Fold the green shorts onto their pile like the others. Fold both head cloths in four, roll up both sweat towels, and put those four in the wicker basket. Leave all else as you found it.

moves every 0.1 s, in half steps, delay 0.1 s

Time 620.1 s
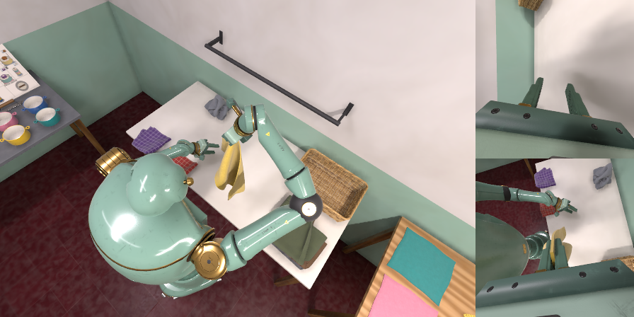C559 R499676377464588530564500577004e556656305 L487789437578548539452587488045e380759380

L549460473577524494500
L553434484573522481500
L546414494562518466500
L534406499554516460500
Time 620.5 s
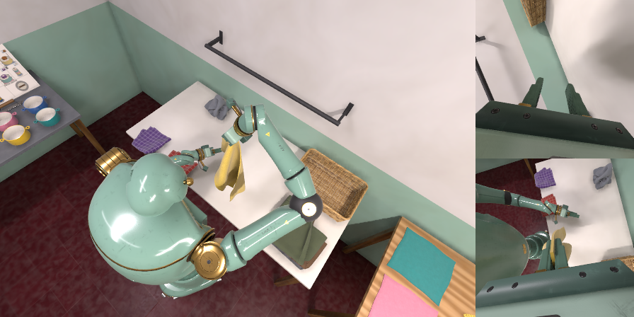C559 R499676377464588530564500577004e556656305 L497777433588517545462581545045e384761377

L522406496548516459500
L513410487543516459500
L506416479542518461500e526504502
L499426470541520463500e526504502
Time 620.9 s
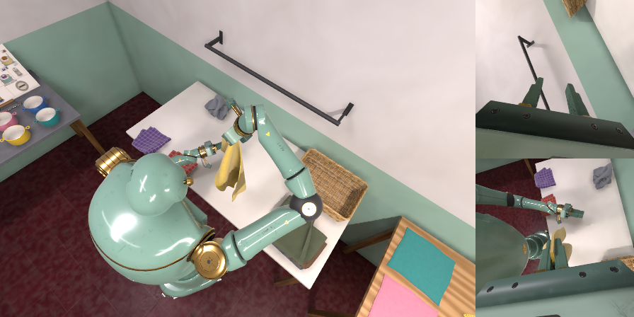C559 R499676377464588530564500577004e556656305 L502757430591475532492566575045e390761377

L492436462538522465500e525502504
L486444457535522466500e524500505
L481452454532522467500e524498505
L476460454529522470500e524498505
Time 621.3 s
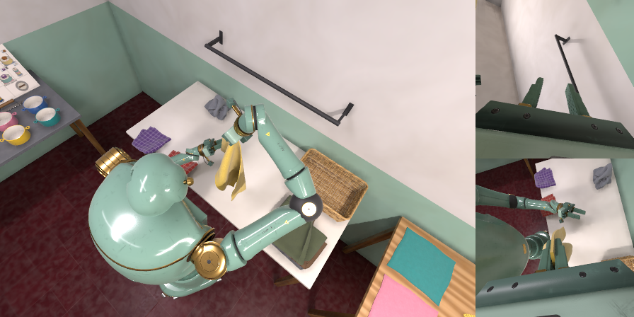C559 R499676377464588530564500577004e556656305 L501745423586450509516544588045e393762378

L473468455526522471500e523500507
L472474459522524473500e523500507
L470478462519524476500e521498506
L468482466516522477500e520496505
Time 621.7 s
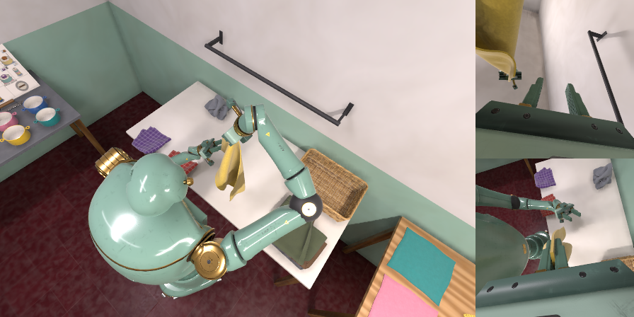C559 R499676377464588530564500577004e556656305 L495738411571432481541517590045e399762379

L468488470514520478500e520498505
L470490476510520480500e518498505
L471492478508518484500e515498505
L472492484507516486500e513498505
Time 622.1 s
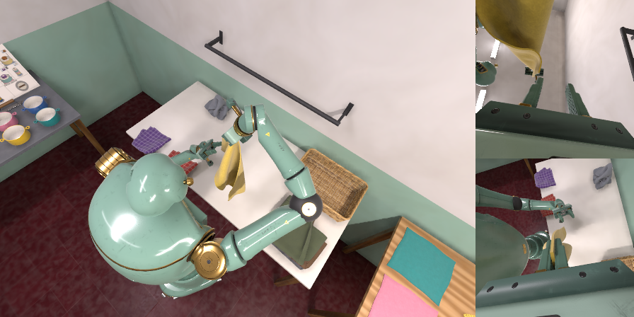C559 R499676377464588530564500577004e556656305 L488736405556425464556501583045e402761380

L475494487505516487500e513498505
L478496491504514488500e512498504
L481496493503510490500e510498503
L485496495502508492500e505498503
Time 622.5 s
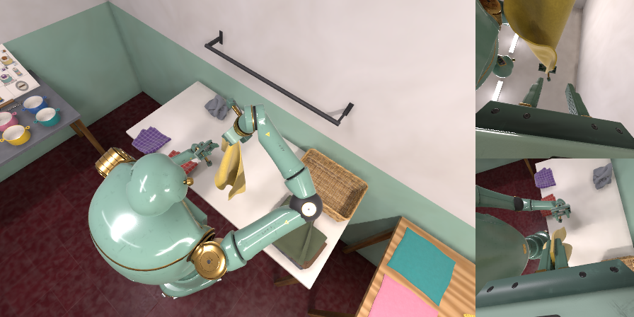C559 R499676377464588530564500577004e556656305 L483735402544422456564493577045e405761380

L489498495501506494500e505498503
L493498496501504498500e504498502
Le502500501
L498500499500502500500
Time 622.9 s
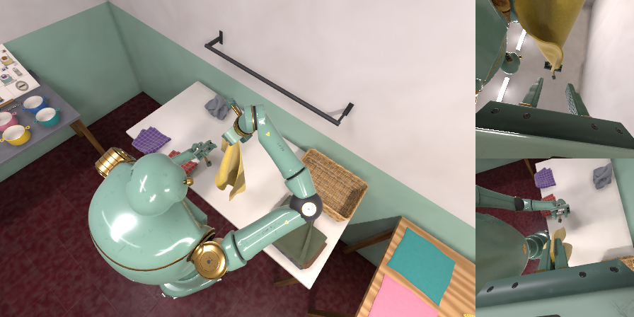C559 R499676377464588530564500577004e556656305 L481735401540421454566490574045e405761380

hold
hold
hold
hold
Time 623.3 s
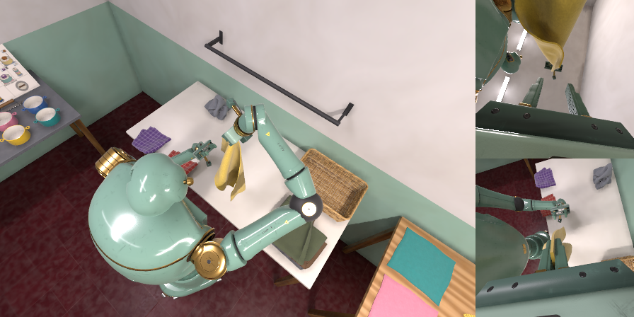C559 R499676377464588530564500577004e556656305 L481735401540421453567490574045e405761381

hold
hold
hold
hold
